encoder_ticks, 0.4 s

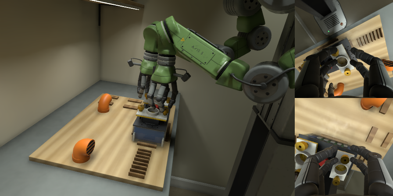R joints -23 -37 83 64 131 133 -135, 416 -53 160, 8 3 -100, 33 -94 0, 32, tips 18 -24 147, 18 24 147, -18 25 147, -18 -24 146. L joints -24 -57 88 81 66 -154 -29, 320 88 181, -4 1 -100, 47 88 -1, 33, tips 19 24 146, 18 -24 146, -18 -25 146, -18 25 147. Torso joints 829. Base. Camera 277 735 473, 14 -91 -39, -98 -19 10
1781,1624,2993,2778,3539,3557,514,32,18,-24,147,18,24,147,-18,25,147,-18,-24,146,1774,1403,3052,2971,2794,300,1721,33,19,24,146,18,-24,146,-18,-25,146,-18,25,147,829,0,0,2048

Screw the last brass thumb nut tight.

1781,1623,2995,2778,3537,3559,513,33,18,-24,147,18,25,147,-18,24,147,-18,-24,146,1770,1340,3042,3029,2826,286,2113,33,19,24,146,18,-24,147,-18,-26,147,-18,25,147,829,0,0,2048
